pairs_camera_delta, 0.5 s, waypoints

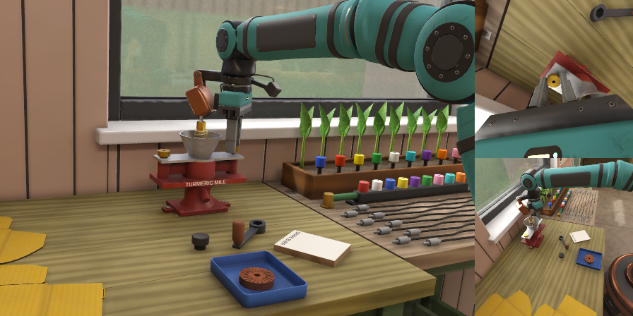R -10 -26 1139, -7 97 22, -24 20 -95, 24. Camera 372, 7 -97 -23

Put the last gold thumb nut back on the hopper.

position x=+0 y=+2 z=+1 rotation rx=-4.6 ry=+65.5 rz=+15.4 grip=-24
